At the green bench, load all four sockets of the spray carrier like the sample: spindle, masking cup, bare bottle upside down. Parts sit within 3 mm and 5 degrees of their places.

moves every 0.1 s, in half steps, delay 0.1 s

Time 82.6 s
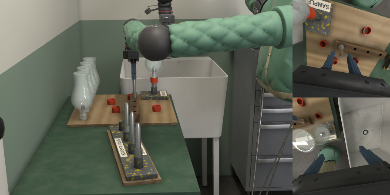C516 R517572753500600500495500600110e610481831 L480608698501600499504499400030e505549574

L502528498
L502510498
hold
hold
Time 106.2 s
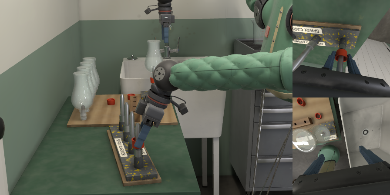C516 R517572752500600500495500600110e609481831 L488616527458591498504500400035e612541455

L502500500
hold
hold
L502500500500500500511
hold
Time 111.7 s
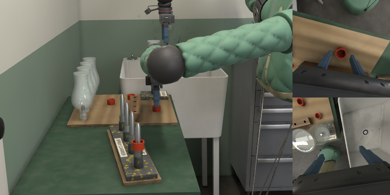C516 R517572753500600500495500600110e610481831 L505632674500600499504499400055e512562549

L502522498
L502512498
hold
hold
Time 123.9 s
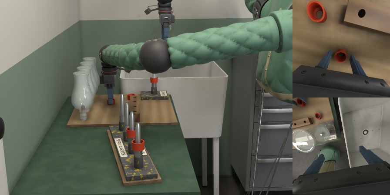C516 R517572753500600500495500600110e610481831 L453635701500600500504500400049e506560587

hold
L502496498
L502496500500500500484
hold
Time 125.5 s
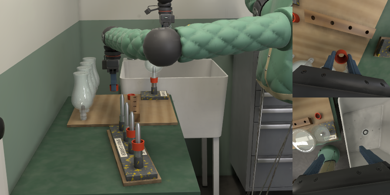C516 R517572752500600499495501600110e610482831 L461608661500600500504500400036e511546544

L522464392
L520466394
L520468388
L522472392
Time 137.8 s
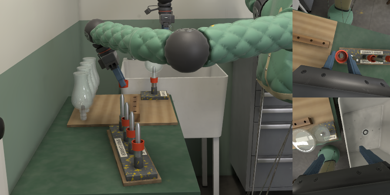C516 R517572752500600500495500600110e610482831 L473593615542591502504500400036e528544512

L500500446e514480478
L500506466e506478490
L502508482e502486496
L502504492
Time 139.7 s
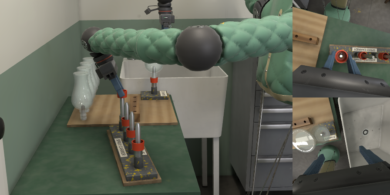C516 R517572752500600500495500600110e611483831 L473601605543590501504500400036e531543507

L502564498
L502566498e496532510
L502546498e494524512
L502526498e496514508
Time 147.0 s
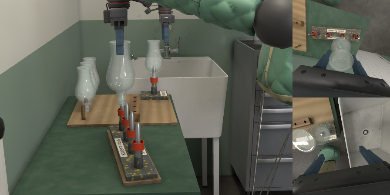C516 R517572752500600500495500600110e611483831 L478552547500600500504500400061e575523470

L546498404
L542502418
L534508436
L520510458
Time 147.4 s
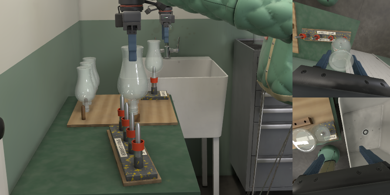C516 R517572752500600500495500600110e611483831 L487554530500600500504500400061e591525462

L512510476
L506504492
hold
hold
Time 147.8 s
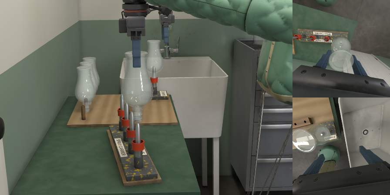C516 R517572752500600500495500600110e610483831 L489556526500600500504500400061e594527461

hold
hold
hold
L502494502
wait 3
L504502502
L504512500
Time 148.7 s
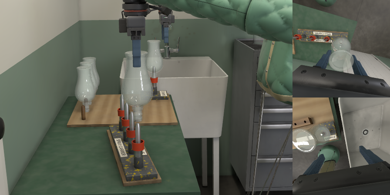C516 R517572752500600500495500600110e610483831 L489556526500600500504500400061e594527461

L502520500
L502522500
L502534500
L502546500
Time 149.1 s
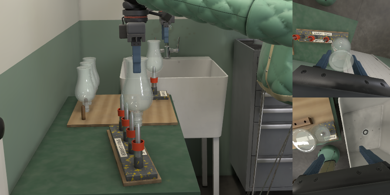C516 R517572752500600500495500600110e610483831 L489562526500600500504500400061e594529460

L502556502e498508500
L504556502
L504538500
L502520500
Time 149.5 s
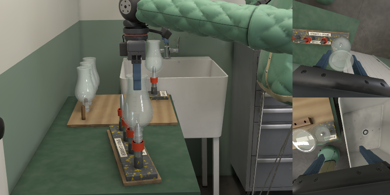C516 R517572752500600500495500600110e611483831 L489574526500600500504500400061e596531460

L502506502
hold
hold
hold
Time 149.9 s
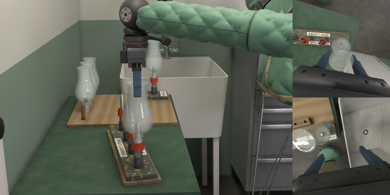C516 R517572752500600500495500600110e611483831 L489577526500600500504500400061e596532460

L502496500500500500511
hold
hold
hold
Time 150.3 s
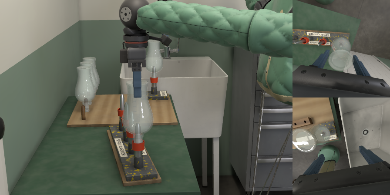C516 R517572752500600500495500600110e610483831 L489576526500600500504500400072e596531460

L502498500500500500512
L502484500
L502464502
L500450506
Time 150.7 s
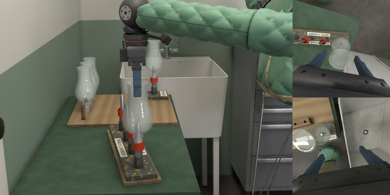C516 R517572752500600500495500600110e610483831 L489573526500600500504500400084e595531460

L498448514
L488452538
L476456564
L468468584e420482536
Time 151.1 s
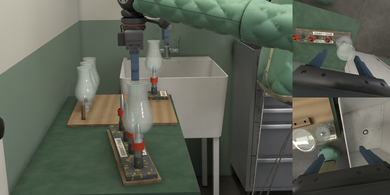C516 R517572752500600500495500600110e610483831 L486564534500600500504500400084e588528463

L464478598e414480542
L464488602e414484546
L466494600e412490552
L466496600e412492556
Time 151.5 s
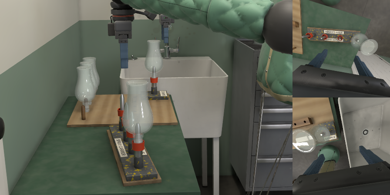C516 R517572752500600500495500600110e610483831 L477561555501600499504499400084e570524472

L464500600e412494560
L464504600e416492564
L462506600
L462506600
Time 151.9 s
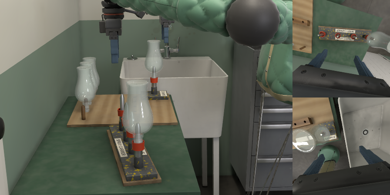C516 R517572752500600500495500600110e611484831 L468562578501600499504499400084e553522485

L464506596
L466510598
L464512598e428502580
L464512596e432502582
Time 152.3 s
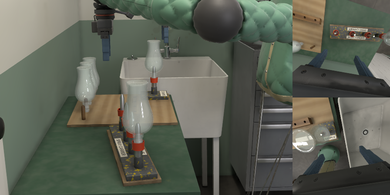C516 R517572752500600500495500600110e611483831 L459564599501600499504499400084e537522500

L464514598e434504586
L464514596e438510588
L464514596e442512590
L466516594e446512592
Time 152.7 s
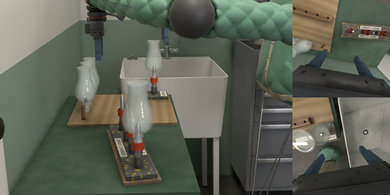C516 R517572753500600500495500600110e611483831 L451568621501600499504499400084e524522518

L464518596e448510598
L464518598e450508604
L466518596
L466520594
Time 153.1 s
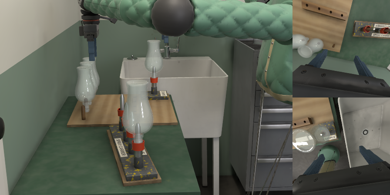C516 R517572753500600500495500600110e611483831 L442573642501600499504499400084e514523538

L464522594
L466524592
L466528590
L470528580
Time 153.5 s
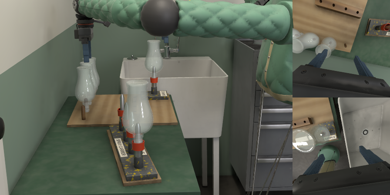C516 R517572753500600500495500600110e611482831 L433579663501600499504499400084e507526560

L476526568
L484522546
L492518524
L496510510502500502500
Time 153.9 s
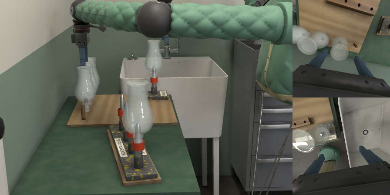C516 R517572753500600500495500600110e610482831 L429585674501600499504499400084e505529572

hold
hold
hold
hold
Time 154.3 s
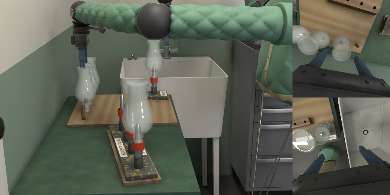C516 R517572752500600500495500600110e611482831 L429585675500600500504500400084e505530572

hold
L502498496
L502498494
hold
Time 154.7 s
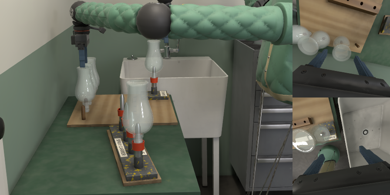C516 R517572753500600500495500600110e611482831 L429585674500600500504500400084e505530572

hold
hold
L504524498500500500496
L504550498500500500490
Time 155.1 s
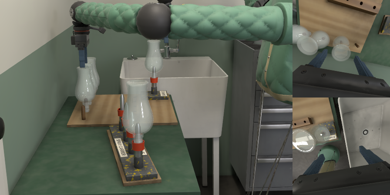C516 R517572753500600500495500600110e611482831 L429587674500600500504500400080e505531572

L502550496
L502532498
L502514498
L504502498
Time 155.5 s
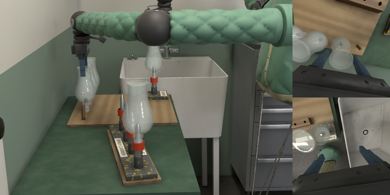C516 R517572752500600500495500600110e611482831 L429596674500600500504500400074e505535572

hold
L504496498500500500460
L502496498500500500460
L502496498500500500460
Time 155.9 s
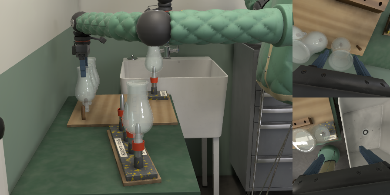C516 R517572752500600500495500600110e611482831 L429596674500600500504500400066e505535572

L502496498500500500460
L502498498500500500490
L502498498500500500490
L502486498500500502490
L502464498
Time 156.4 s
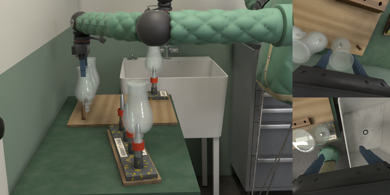C516 R517572752500600500495500600110e611482831 L429595674500600500504500400061e505535572

L502436498
L504410498
L504404496
L504418496
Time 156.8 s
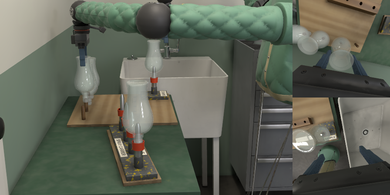C516 R517572752500600500495500600110e611482831 L429580674500600500504500400061e505527572

L508434484
L516442462
L526446436
L538452416
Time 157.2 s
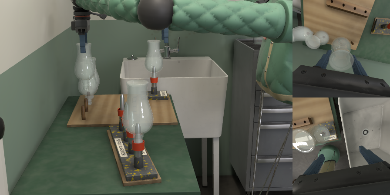C516 R517572753500600499495501600110e610482831 L432568667500600500504500400061e507521563

L544458406
L544464402e522490418
L544468402e526492418
L544472402e528496420
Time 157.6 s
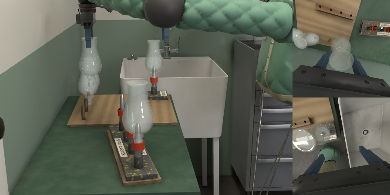C516 R517572752500600500495500600110e611483831 L441561646499600500504500400061e513517542

L544476402e534500416
L544478398e536502418
L546478398e542502416
L546480400e544504420
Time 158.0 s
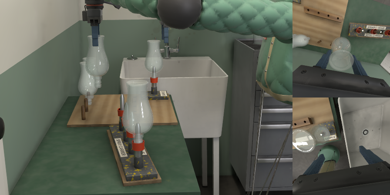C516 R517572752500600500495501600110e611483831 L451557625499600500504500400061e523516522

L546482396e548506420
L546484396e550506424
L546484398e552504428
L546486398
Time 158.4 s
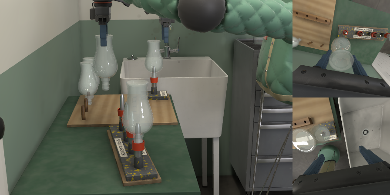C516 R517572752500600500495501600110e611483831 L461554604500600500504500400061e536517503

L546486396
L546488398
L546490396
L546492396e570508436
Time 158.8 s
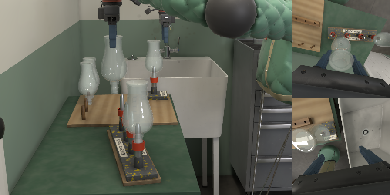C516 R517572752500600499495501600110e611483831 L470552582500600500504500400061e551519487

L544496398
L544498400
L540502406
L534504424
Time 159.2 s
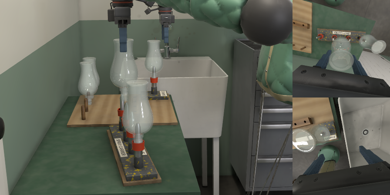C516 R517572752500600500495500600110e611483832 L480553561500600500504500400061e568522474

L526508446
L516512466
L508508484
hold
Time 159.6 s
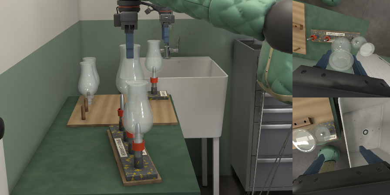C516 R517572752500600500495500600110e610483831 L483556552500600500504500400061e575524469

L504496500
hold
hold
hold
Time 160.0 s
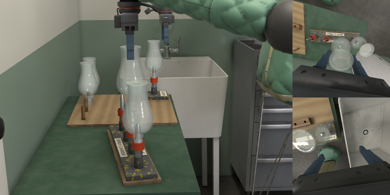C516 R517572752500600500495500600110e611483831 L483556552500600500504500400061e576524469

hold
L502496500
Le490496506
hold
L502494500
hold
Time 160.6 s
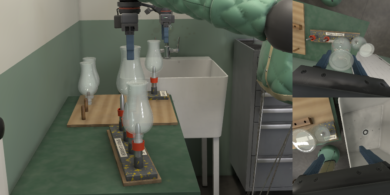C516 R517572752500600500495500600110e610483831 L483556553500600500504500400061e576524469

L502496500
L502504502
L504512502
L504518500
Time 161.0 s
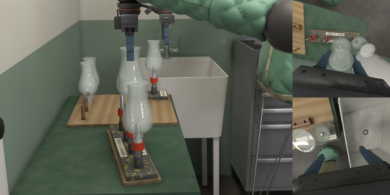C516 R517572752500600500495500600110e610483831 L483558553500600500504500400061e575525469

L504522498
L502532500
L502544500
L502556500e492518504
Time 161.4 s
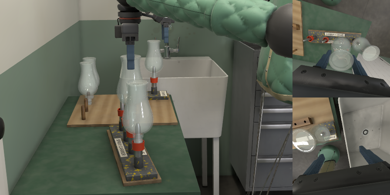C516 R517572752500600500495500600110e610483831 L483566553500600500504500400061e576528468

L502558500e494518502
L504542500e492514504
L504522498e490508506
L504506500
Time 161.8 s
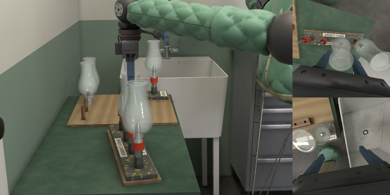C516 R517572752500600500495500600110e610483831 L483577553500600500504500400061e577530468

hold
L502496500
hold
hold
